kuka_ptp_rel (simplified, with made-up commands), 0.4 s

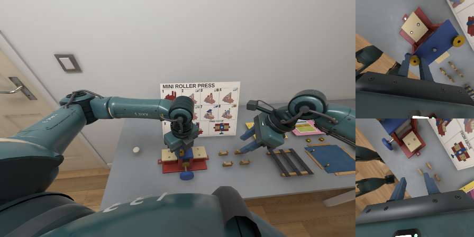R joints 75 45 -78 108 -90 77 -30, 439 -111 213, 1 35 -94, 100 0 1, 46. L joints 69 36 -81 118 -107 95 135, 365 102 162, 0 0 -100, 81 -58 0, 25. Torso joints 467. Base. Camera 107 27 598, 68 23 -70, 32 -95 0

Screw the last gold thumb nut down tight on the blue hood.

R: PTP_REL {A1 0.01, A2 -0.10, A3 0.00, A4 -0.22, A5 0.06, A6 0.04, A7 -0.11}
L: PTP_REL {A1 -0.80, A2 0.10, A3 -0.54, A4 -0.60, A5 -1.02, A6 -0.80, A7 -0.58}
L: GRIP(0.3)
